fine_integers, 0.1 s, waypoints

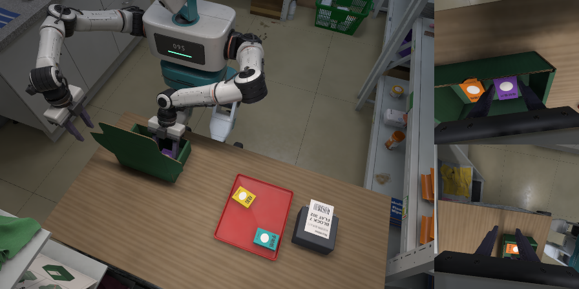R 551 -187 183, -3 0 -100, -100 1 3, 48. L 479 59 21, 42 0 -91, 1 100 0, 67. Base. Camera 933 464 1004, -50 -20 -84, -36 93 -1
55127,-18704,18312,21944,-22106,-307,4819,47899,5861,2143,88,27061,12,6695,0,0,0

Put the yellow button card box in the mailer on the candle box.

55111,-18693,18325,21981,-22067,-316,4819,47894,6028,7618,-22,27078,15,6695,-1,-20,-8
